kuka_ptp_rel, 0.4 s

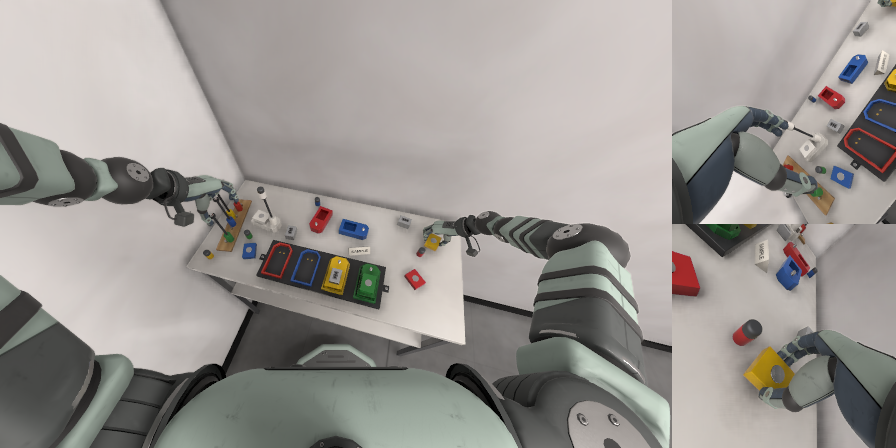R joints 86 44 26 57 -16 -36 -92, 533 -361 836, 0 0 -100, 54 84 0, 38, tips 13 14 104, 20 65 105, 5 65 105, -8 34 51. L joints 161 8 -26 126 -30 -7 -42, 452 270 1132, 0 1 -100, -90 43 0, 68, tips 12 1 104, 20 -79 105, 6 -79 105, -8 -34 55. Torso joints 834. Base. Head 0 56. Camera 126 -1 1555, 56 0 -83, 0 -100 0

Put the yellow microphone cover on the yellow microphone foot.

R: PTP_REL {A1 22.33, A2 3.52, A3 -7.61, A4 14.51, A5 9.53, A6 -2.60, A7 -2.86}
R: GRIP(23.6)
R: SET_ring({ring_x 0.0, ring_y 0.0, ring_z -1.9})
L: PTP_REL {A1 0.02, A2 -0.04, A3 0.03, A4 -0.07, A5 0.01, A6 -0.08, A7 0.08}
L: GRIP(67.3)
